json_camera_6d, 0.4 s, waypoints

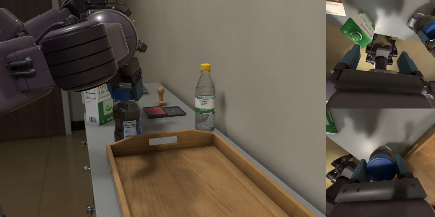R -101 -43 963, 16 81 56, 90 10 -42, 65. L -205 -205 1086, 2 96 27, 25 26 -93, 94. Camera 380, -2 -96 -27
{"right": {"position": [-0.101, -0.043, 0.963], "rotation": [0.396, -0.570, 0.720, 0.904, 0.103, -0.415], "gripper": 0.065}, "left": {"position": [-0.205, -0.205, 1.086], "rotation": [0.968, -0.088, 0.235, 0.250, 0.260, -0.933], "gripper": 0.094}}

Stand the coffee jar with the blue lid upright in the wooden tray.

{"right": {"position": [-0.103, -0.071, 0.955], "rotation": [0.394, -0.571, 0.720, 0.904, 0.101, -0.414], "gripper": 0.055}, "left": {"position": [-0.206, -0.205, 1.086], "rotation": [0.968, -0.089, 0.234, 0.250, 0.260, -0.933], "gripper": 0.094}}
